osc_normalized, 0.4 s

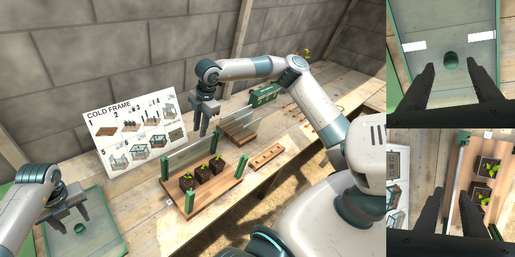R 549 33 1071, 0 1 -100, -99 -12 0, 31. L 476 543 927, 0 0 -100, 11 -99 0, 58. Base. Camera 74 390 1612, 62 -42 -67, -51 -86 7

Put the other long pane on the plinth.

[0.191, -0.543, -0.014, 0.000, 0.000, 0.000, 0.52, 0.001, -0.002, 0.001, 0.000, 0.000, 0.000, 0.10, 0.000, 0.000, 0.000]
